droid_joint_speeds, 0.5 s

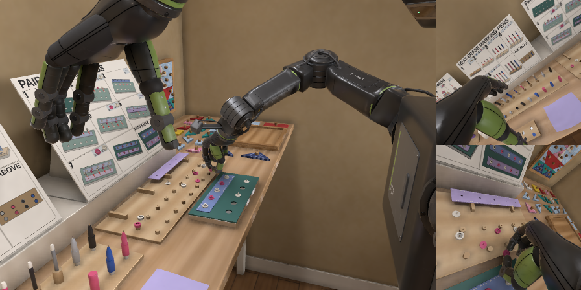R joints 112 45 -120 107 -115 81 -71, 523 -268 30, 0 0 -100, 73 -69 0, 3, tips 18 34 106, 19 58 108, 7 44 66, -10 42 58, -21 41 53. L joints -4 133 33 103 119 -69 35, 424 285 327, 0 0 -100, -100 0 0, 96, tips 15 12 123, 21 -106 124, 4 -106 125, -13 -107 122, -28 -104 102. Torso joints 333. Base. Camera 214 566 435, 31 -89 -34, -94 -33 0

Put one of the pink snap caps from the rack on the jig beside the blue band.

[0.03, 0.00, 0.04, 0.45, 0.05, 0.30, 0.47, 1.00, 0.000, 0.000, 0.000, 0.000, 0.000, 0.000, 0.000, 0.000, 0.000, 0.000, 0.000, 0.000, 0.000, 0.000, 0.000, 0.00, 0.00, 0.00, 0.00, 0.00, 0.00, 0.00, 0.00, 0.000, 0.000, 0.000, 0.000, 0.000, 0.000, 0.000, 0.000, 0.000, 0.000, 0.000, 0.000, 0.000, 0.000, 0.000, 0.000, 0.000, 0.000, 0.000]
